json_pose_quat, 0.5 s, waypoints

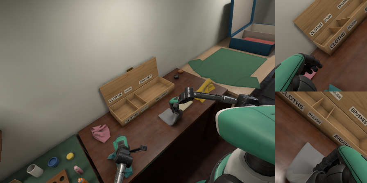R 515 -197 904, -11 0 -99, 99 2 -11, 0, tips 16 40 125, 25 51 126, 4 49 125, -12 46 122, -27 87 110. L 533 218 928, 23 -9 -97, -91 33 -25, 80, tips 15 1 124, 21 -94 125, 3 -94 125, -13 -95 122, -28 -96 107. Base. Camera 97 329 1692, 65 -40 -65, -62 -77 -15
{"right": {"position": [0.515, -0.197, 0.904], "rotation": [0.040, -0.700, -0.712, 0.039], "gripper": 0.000, "thumb": [0.016, 0.040, 0.125], "index": [0.025, 0.051, 0.126], "middle": [0.004, 0.049, 0.125], "ring": [-0.012, 0.046, 0.122], "little": [-0.027, 0.087, 0.110]}, "left": {"position": [0.533, 0.218, 0.928], "rotation": [0.071, -0.571, 0.811, -0.103], "gripper": 0.080, "thumb": [0.015, 0.001, 0.124], "index": [0.021, -0.094, 0.125], "middle": [0.003, -0.094, 0.125], "ring": [-0.013, -0.095, 0.122], "little": [-0.028, -0.096, 0.107]}, "base": [0.000, 0.000, 0.000]}

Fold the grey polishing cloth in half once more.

{"right": {"position": [0.545, -0.196, 0.873], "rotation": [0.117, -0.718, -0.677, 0.109], "thumb": [0.018, 0.065, 0.114], "index": [0.020, 0.037, 0.120], "middle": [0.005, 0.043, 0.122], "ring": [-0.012, 0.047, 0.122], "little": [-0.027, 0.089, 0.110]}, "left": {"thumb": [0.015, 0.000, 0.124], "index": [0.021, -0.095, 0.125], "middle": [0.004, -0.094, 0.125]}}
